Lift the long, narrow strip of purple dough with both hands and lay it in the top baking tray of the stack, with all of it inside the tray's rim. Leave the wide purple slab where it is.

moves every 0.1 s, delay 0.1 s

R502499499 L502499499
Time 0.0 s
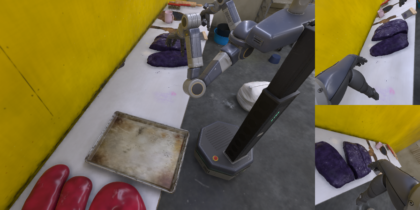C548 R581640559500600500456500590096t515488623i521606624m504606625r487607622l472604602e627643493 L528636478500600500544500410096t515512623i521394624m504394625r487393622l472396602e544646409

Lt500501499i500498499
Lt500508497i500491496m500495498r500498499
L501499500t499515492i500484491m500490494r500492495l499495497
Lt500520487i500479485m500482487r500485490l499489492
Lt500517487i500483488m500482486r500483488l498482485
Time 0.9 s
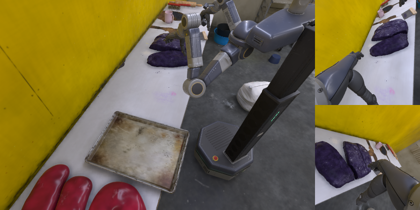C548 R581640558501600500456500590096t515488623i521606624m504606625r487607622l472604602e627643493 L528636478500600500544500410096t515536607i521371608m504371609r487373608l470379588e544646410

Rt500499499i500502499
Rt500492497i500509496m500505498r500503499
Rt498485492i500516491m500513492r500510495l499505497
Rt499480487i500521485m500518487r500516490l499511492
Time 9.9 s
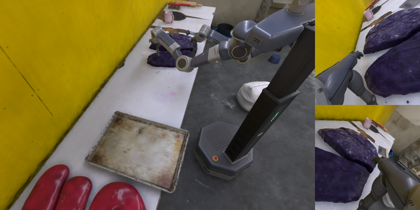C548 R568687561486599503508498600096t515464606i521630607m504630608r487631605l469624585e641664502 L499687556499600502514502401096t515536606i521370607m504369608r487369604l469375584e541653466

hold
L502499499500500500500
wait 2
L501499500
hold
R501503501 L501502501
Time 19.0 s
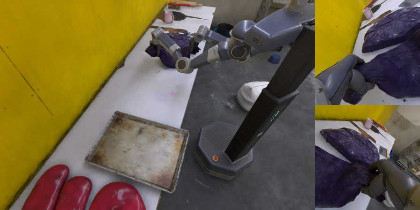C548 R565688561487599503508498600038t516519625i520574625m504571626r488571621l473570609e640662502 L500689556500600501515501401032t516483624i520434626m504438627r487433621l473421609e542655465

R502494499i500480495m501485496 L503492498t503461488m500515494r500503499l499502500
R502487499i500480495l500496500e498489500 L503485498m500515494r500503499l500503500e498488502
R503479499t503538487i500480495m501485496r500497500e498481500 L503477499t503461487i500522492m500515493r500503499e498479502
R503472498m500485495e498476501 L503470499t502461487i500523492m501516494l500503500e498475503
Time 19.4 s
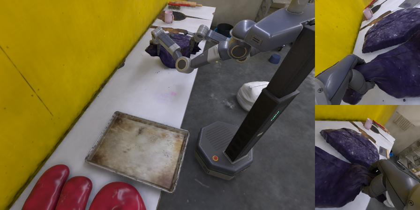C548 R565686561487599503508498600036t516521624i520573626m504570626r488569621l472568609e640661502 L500687556500600501515501401030t516482624i520435626m503439627r487434621l473423609e542653465

R504469498t502538486i500480494m500484495r500497500l501496500e497476502 L502468498t502461487e498474503
R504471499501500502500t502538486i500479494m500484495r500496499e497477502 L502470497l499503500e498475503
R504476499t502538486e499478501 L502474497t502460486i498523492m502515493r500502500e499476503
R504483499500500501500m501484495r500496499l500497499e499480501 L502481498m502515493e500479503
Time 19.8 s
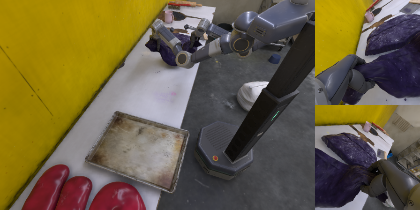C548 R565676561487599503508498600033t517522625i520571626m504568626r487568621l472566610e640652502 L500677556500600501515501401028t517481625i522436626m502441627r487436620l473425609e541644464

Rt502539486i500480494l500497499 Ll500503500
Rt502539485l501497500 Li499523491m502515493r500502500
Rt502539485i500480494m501484495l501497500 Lt502460486m502516493l500503500
Rt502539485i500479494r501497499l501497500 Lr500502500
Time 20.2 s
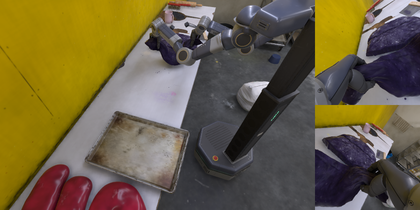C548 R565673561487599503508498600031t518522625i520570626m504567626r487566621l472564609e640647501 L500675556500600501515501401026t517480624i522437626m503442627r487437620l473427609e542640464

Rl501497500 Li497523491
R504493497t501540484i500479493m500484494l501496500 L502490496r501502500
R502491494500499503500m500483494 L499488493r501502500
R500488489499497504500r500498500 L496485487t502461486i500524491r500502500l499502500
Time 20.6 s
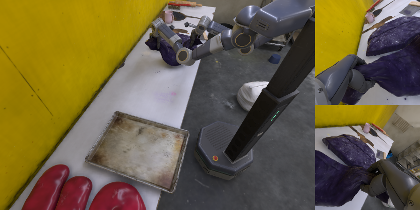C548 R565673561486599503508498600029t518523625i520568626m504566627r488565621l472563610e640648501 L500674556500600501515501401024t517479625i520437626m502443627r488439621l473428609e542640464

R497485483498496506500t501540484i500479493 L493481480500498500500m502515493r500503499
R494482476498494508500l501497499 L490479473t502460485m502516493
R492479469497492510500r500498500 L487476465500498499500m503516493l500502500
R490477464496491512500 L484474459500497499500i494523491
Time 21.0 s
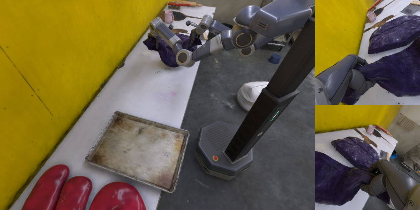C548 R562670554479598499501501600027t518524625i520568626m503565627r488564621l472561610e641649498 L496671549499600500516501401022t518479625i526439626m501445627r488440620l473429609e541640460

R489477461495490513500i501479493r500498500 L483473456500497500500t502459485
R489477459495490513500t501539484r500498500 L484475454500497500500l499502500
R490479459495490513500m501483494 L485476454499497499500e495493477
R490481459495490513500i500478493r500498500l501498500 L486478454499497499500i493522491m498516492e496493477
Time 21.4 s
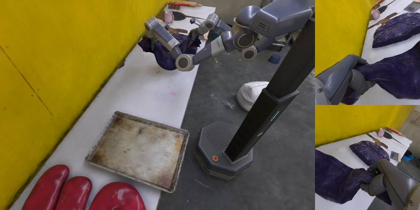C548 R555662537464593489486507599026t518525625i521568626m503565627r488562621l472560609e643652493 L488663530499600501521501402022t518479625i527440626m506445627r488440620l473429609e539640450

R491484459495490513500t501539484r500497499 L486481453499497500500e498495479
R492487459495491513500 L487484453499497500500t502459484i493523491e500496479
R492490459495491513500i499478492m501483493l500498500 L488488453499497499500t502458484m505515493l500502500e500495479
R493493458495491512500t501539483r500498500 L489490453499497499500e502497480
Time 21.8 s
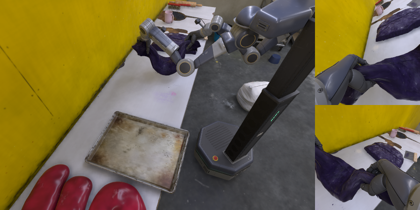C548 R548657519451584477471509595025t518526625i521568626m503564627r488561620l472559609e647655488 L481658511498600499526500403020t517479625i526441626m500446627r487442620l473430609e539640440

R493495458495491512500m502483493 L490491453500496499500m502516492e503498481
R494496458495491512500 L492491453500496499500m496516492r500501500e503497480
R495497458495492512500 L492490453499497500500e503495480
R496498458496492511500r500498500 L493489453499497500500e502494482
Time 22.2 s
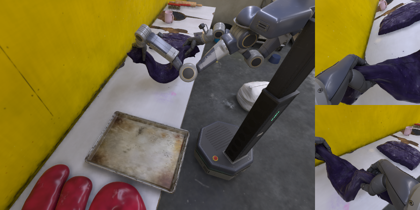C548 R543657500443575466458509590024t518527625i519567626m503564627r488561621l472558609e652658484 L475657490498600499531499405019t517479625i527442626m510446627r488441620l474430609e541640430

R497498458496492511500t502538484 L494488453499496499500r500501500e502493483
R498499457495492511500 L495488453499496499500e503493482
R498500457495492510500r500498500 L496488453499496499500e504493483
R499500457495493510500i501478492l500499500 L497488453499496499500r500502500e503491483
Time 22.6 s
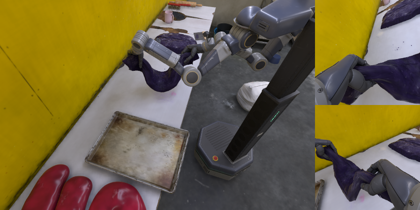C548 R540658481438565456447507585023t518528625i519567626m504564627r487560621l472558609e657661481 L471655470497600497536498407019t517478625i526443626m509447627r488442620l474430609e543639422

R500499457495493509500 L498487453499496500500e503491483
R501500457496493509500r501497499 L499486453499496500500e504491484
R501500457496494509500t502538484 L500486453500496499500r500502499e503489484
R502501457496494508500 L501486453500496499500e502487484
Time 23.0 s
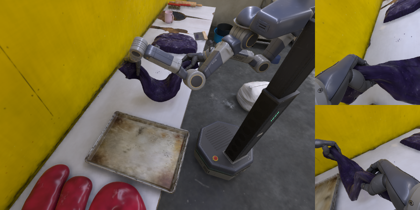C548 R538660462436556447439504579022t517528625i521566626m504563627r488560621l472558609e660663478 L468653450496600496542498409018t516478625i526443626m509447627r488442621l474431609e545637414

R503500457496494508500r500498500 L502487453499496499500e504488485
R504500457496494508500 L503486453499496499500e503487485
R505500456496494507500m501483493 L504486453499495500500e504486484
R506500456496494507500 L505486453499495500500e504485485
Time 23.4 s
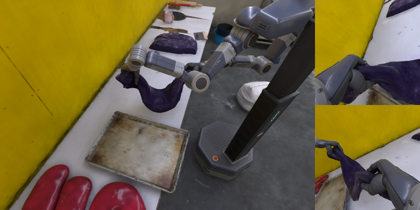C548 R537663444435548441433500574022t517528625i521566626m504563627r488560621l473558609e662663474 L468651429496600495547497412017t516478625i526444626m509447627r488442620l474431609e547634407

R507499456496495507500e495494493 L506487453499495499500e503485485
R507500455496495506500e491494497 L506487454499495499500r500501500e503484485
R507499456496495505500e489492496 L507487454499495500500i493520491e503484486
R509499457497496505500l500498500e488491494 L508487454500495500500t503459484
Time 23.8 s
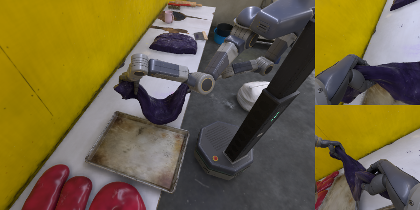C548 R538665424436541435428497569021t516528625i521565626m504563627r488560621l472558609e661661471 L469649408496600493554496416017t516477625i526444626m509447627r488443620l474431609e550629400

R510497456497496505500e486489493 L510488453500494499500e500485492
R511497456497496504500e486487489 L511489454499494500500t503458484i489517493e497487496
R511497457497497503500r500497499e488485483 L511490455498494500500r500502500e494486499
R512496458498497503500i499480493e490483479 L511490456499493499500i493520491m496515492e492484500
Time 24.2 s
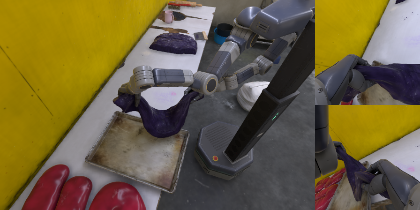C548 R540666405437537432425495566021t515528625i521565626m504563627r488560621l472558610e656657468 L471648387495600492561496421016t516477625i526444626m509447627r488442620l474431609e552626396

R512495460498498503500e491482478 L512490458499493499500i501520491m497516492l499501500e491481501
R512494463498498503500e491480479 L512490463498493500500r500502499e491482501
R512494470i500480493 L511490471498493500500t504458483i498521490e493483502
R510494478 L509491478499494500500l500502500e494484502
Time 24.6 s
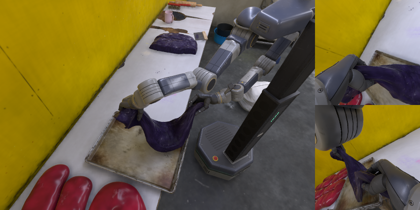C548 R543666386437535430424494565020t515528625i520564626m504562627r487560620l472557610e653651459 L475648367495599489569495428014t515476625i520446626m502449627r488444620l473431609e549621396

R508494486498499501500e494484487 L507490487499494500500e494488502
R506494492t505538483m501483493e495485491 L505490494499495500500i498521491e497492502
R505494498l501496499 L503490500e498492501
Re497497498 L502491503500499499500e498492501
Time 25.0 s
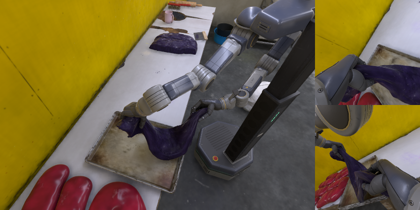C548 R546666378437534430424494565019t515528625i520563626m504562627r487560620l472557610e652645453 L477647358495599487575495435013t516476625i522446626m502449627r488445620l473433609e548619397

Li497521490
L502490504
Lt504458483
R503496503 L503492504l500501500
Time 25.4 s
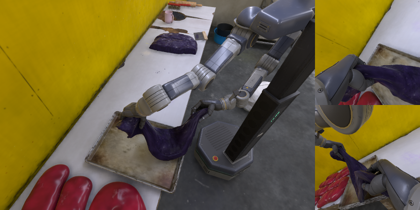C548 R546666378437534430424494565019t514528625i521563626m505562627r487559620l471556610e652645453 L477648358496599487576494435013t516476625i521446626m502449627r488445620l473433609e547619397

R503500503t505539483e498504499 L503496504i498522490e499499499
R503508503e498512499 L503504504e498507499
R504516502e498518499 L502513504l500501500e498513499
R503521502i499481492e497519499 L502518504t503458483e499516499
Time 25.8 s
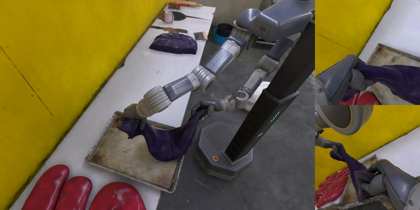C548 R546669378437534430424494565019t515529625i521563626m505562627r487559620l471556610e652648453 L477650358496599486576494435012t516475625i522446626m502449627r488445620l473433609e547622397

R503524502e497518499 L503520503l500501500e499518499
R503523502e498518499 L503519502e499516499
R503522502e498518499 L503518502l500501500e499516499
R502522501e498518499 L503517501e499516499
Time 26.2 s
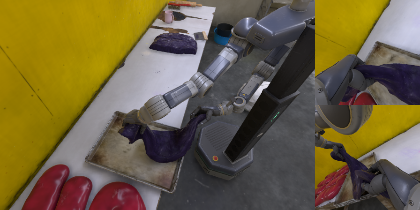C548 R546678378437533430424494565018t517529625i519563625m505562627r487558620l471555609e652658453 L477660358495599486576495435012t516474625i522446626m501449627r488445620l473434609e547632397

R501522501e498518499 L503519501l500501500e499517499
R500519501i501481493e498519499 L504516501e499516499
R500513502e498511499 L504510501
Rl501500500e498501499
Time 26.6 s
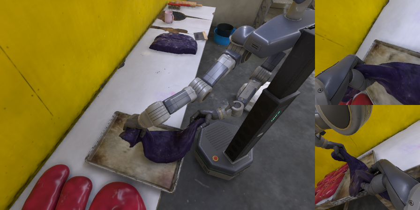C548 R547686378437532429424494565018t518529625i519563625m505561627r488558620l472554609e652668453 L477667359494599486576496435012t515474625i522445627m501448627r488445620l473434609e547639397

hold
hold
hold
L503502501500499499500
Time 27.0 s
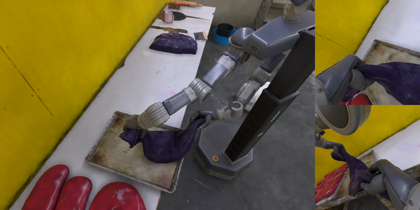C548 R547686378437532429424494565018t518529625i520563625m505561627r488558620l472554609e652668454 L477668358494599487576495435012t515474625i522445627m501448628r488445620l473434609e547639397

R500506501t500528490i500490497m499494497r500507502l498507501 L500502501499499500500
Rt497493501i501519502m498522501r499528504l496531500 L495502500498499502500
Rt497459497i501543498m499546497r500546499l497548493 L492502498497498503500
R500504502t498454495i501546494m500547495r501539497l502545487 L489501498497497504500
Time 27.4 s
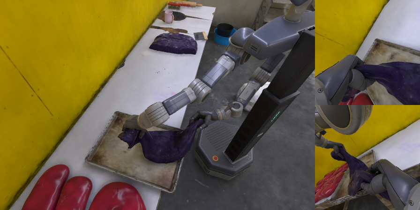C548 R547687378437532429424494564023t517528625i520567626m504566627r487568623l470565611e652668453 L475668358492599485577496436012t516474625i522445627m501449628r488445620l473434609e547640398

Rt499457490i500538490r501524496 L488499498496497505500
Rt500480492i500515494m500513495r500515496l503512493 L487498498495497506500
R502501504500500499500t501494497i500503498 L486496498495497507500
Ri500498501m500502499 L485496499495498507500
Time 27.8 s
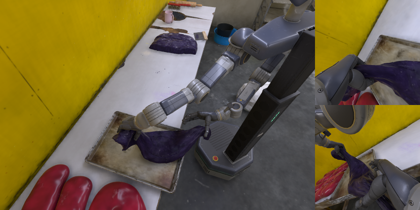C548 R546688377438533429424494564096t515479618i521616619m504612622r488609619l471610598e651668453 L468669356486597479580498440012t516474625i522446626m501449627r488445620l472433609e546642399

Rt501502501r500502499 L485497498495498507500
L484497497495497508500l500502500
Rt499500500 L483495497495496509500
R503499503 L482494497495497509500l501502500
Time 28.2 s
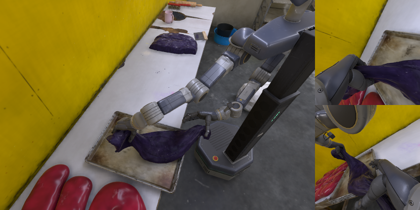C548 R546688378438533429424495564096t517480618i521614620m504614621r487615617l472612597e652668453 L462670354480594472582500442011t517475625i522448626m502449627r488444620l472432609e545643401

R505499506501501500500t499500500 L482493498495497510500
R507500509 L483493498495497510500
R509499509501501499500 L484493498496497509500l500502500
R508499510e502508508 L487493499497497508500
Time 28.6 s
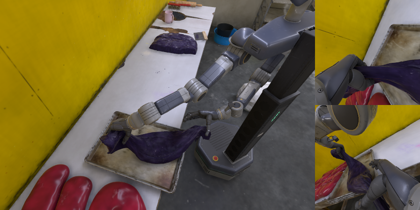C548 R548688379437534430424494565096t516480618i521614620m504614621r487615617l472612597e653671455 L455670352473590466584504445011t517476625i522450625m502450627r487443620l472430609e544643402

R507498508500501500500e500506509 L491492499497498507500
R505499506500501500500 L494493500l501503500
hold
Ll501503500
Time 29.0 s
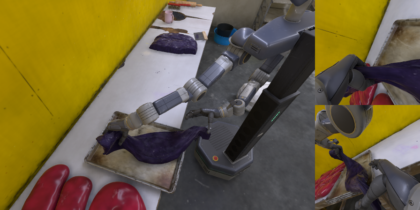C548 R551688383437535431425494566096t516480618i521614620m504614621r487615617l472612597e655674458 L452670352470588463584506447011t517476625i522450625m502450627r487443621l472428609e544643403

Ll500502500
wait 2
R500500502
R500500503
hold
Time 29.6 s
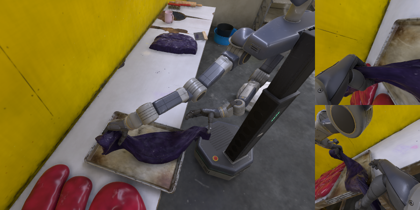C548 R550688383437535431425494566096t516480618i521614620m504614621r487615617l472612597e655674458 L451670351470587462584506447011t517476625i522450625m502449627r487443621l472427609e544643403

hold
R502499502 L498494502
R504499505 L495494501497499504500
R507499509501501499500e501505507 L491495501495498506500
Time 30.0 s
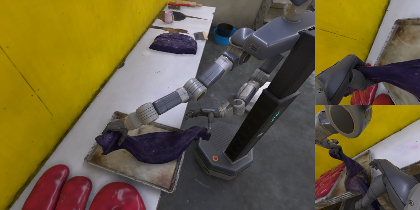C548 R551688383437535431425494566096t516480618i521614620m504614621r487615617l472612597e655675459 L451670351469587462584506447011t517476625i522450625m502449627r487443621l472427609e544644403

R511498512502502499500e501508512 L486496500492497508500t503457482
R514497515502502499500e502510515 L482497499490497510500
R515497517501502499500e504510516 L479497499489497511500l501502500
R516496518501502499500e504509517 L478497499488497511500
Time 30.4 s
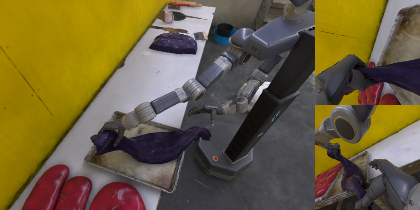C548 R555687389435538434427494568096t516480618i521614620m504614621r487615617l472612597e656679464 L445671350464580451585507448011t517477625i521452624m502449628r487441621l472426609e543647405

R517496517502502499500e504508516 L478497498488496511500l500502500
R516496516502502499500e506508513 L479497497488496512500l500502500
R515496516502502499500e508508510 L482497498490497511500
R514496515502502499500e506507511 L487497499493498509500l500503500
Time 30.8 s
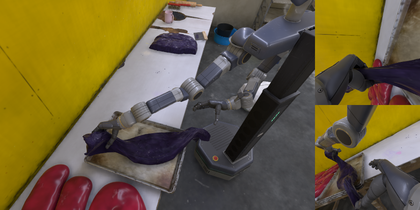C548 R563686396434541437429493570096t516480618i521614620m504614621r487615617l472612597e659683471 L437672349459567439586508450011t516478625i521454624m501449628r487439622l473422609e542648409

R512496512e502505510 L492499499i498514493l500503500
R509497509500501499500e501503508 L496504500498500505500
R505498505 L500511501499500504500
L504516502501500504500
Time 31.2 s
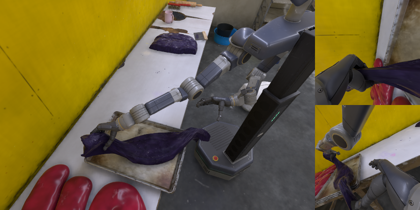C548 R567685401433542439430493571096t516480618i521614620m504614621r487615617l472612597e661686476 L435675348458565437586508450011t514478625i521454624m501448628r487439622l473421609e541648409

L509520504502500503500
L512521505501501502500r501506498
L513518506501501502500
L512514505
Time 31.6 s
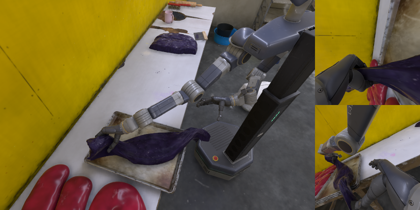C548 R567685401433542439430493571096t516480618i521614620m504614621r487615617l472612597e662686476 L439683349457567439586509449011t511477625i521453624m501448628r487439622l473421609e543653410

L508511504
Lt508457483
hold
hold
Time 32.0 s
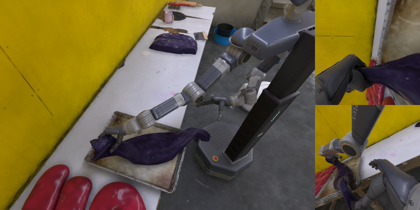C548 R567685401433542439430493571096t516480618i521614620m504614621r487615617l472612597e662686476 L441684350457567439586510449011t511476625i521452624m501448628r488439622l473422609e545658411

hold
hold
hold
R500500500
hold
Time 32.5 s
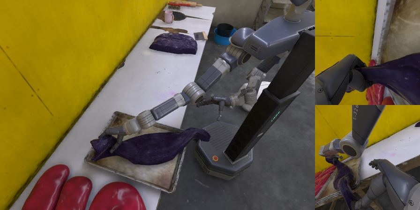C548 R567685401433542439430493571096t516480618i521614620m504614621r487615617l472612597e662686476 L441685350457567439586510449011t511476625i521452624m501448628r488439622l473422609e545658411

hold
hold
hold
R501499501 L502499506501501501500
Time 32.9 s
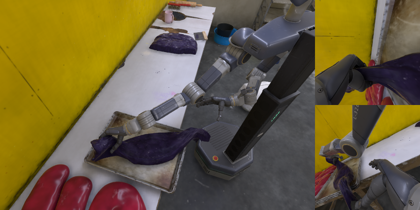C548 R567685401433542439430493571096t516480618i521614620m504614621r487615617l472612597e661686476 L441686350457567440586510449011t510476625i521452624m501448628r488439622l473422609e546658411

L502497511501504500500
L503495516501507499500
L505494521502509498500
L507494524503511497500
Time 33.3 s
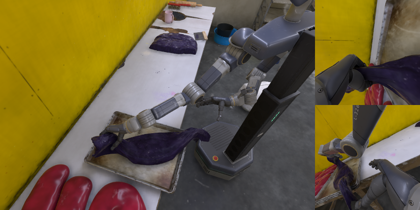C548 R567685401433542439430493571096t516480618i521614620m504614621r487615617l472612597e662686476 L442685355454570445582508443011t510476625i521452625m501448628r488439622l473422609e546658412

L508495525503512496500
L510497524504512495500
L512498522504512495500
L514500520504512495500l499503500
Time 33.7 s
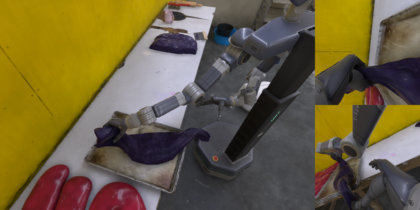C548 R567685401433542439430493571096t516480618i521614620m504614621r487615617l472612597e662686476 L444684365451576457570505429011t510476625i521451625m501449628r488440622l473423609e546659412

L515502518504512495500
L517505517505512495500l500503500
L519507515505513494500l500503501
L521510513504513493500i498518491
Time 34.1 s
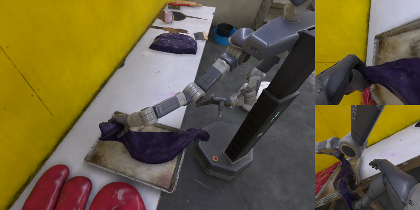C548 R567685401433542439430493571096t516480618i521614620m504614621r487615617l472612597e662686476 L449686372450581470556504417011t509475624i521450625m501449628r488441621l473424609e546658410

L523513511504512493500
L524516509505511493500r500504499
L524517506505510493500l499501500
L522516504504508494500
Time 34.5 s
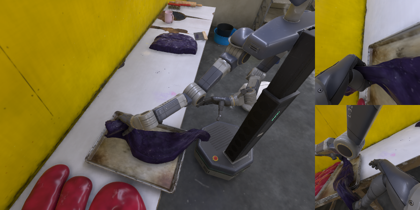C548 R567685401433542439430493571096t516480618i521614620m504614621r487615617l472612597e662686476 L456690377452586482540504408011t508475624i521450625m501449628r487442621l473425610e546656408

L518514502503505496500
L514511500502503497500
hold
hold
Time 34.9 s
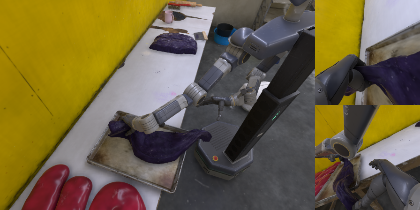C548 R567685401433542439430493571096t516480618i521614620m504614621r487615617l472612597e662686476 L459692378454588488533504406010t507474624i521449625m501448628r487442622l472425609e547654406

hold
L503496500500500499500
hold
Ll500502500
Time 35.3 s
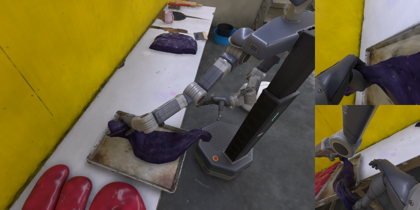C548 R567685401433542439430493571096t516480618i521614620m504614621r487615617l472612597e662686476 L458691378454588487533504406011t508474624i521449625m501448628r487442621l472425609e546653406

Lr501504498
L506502500
L503496501500500499500
hold
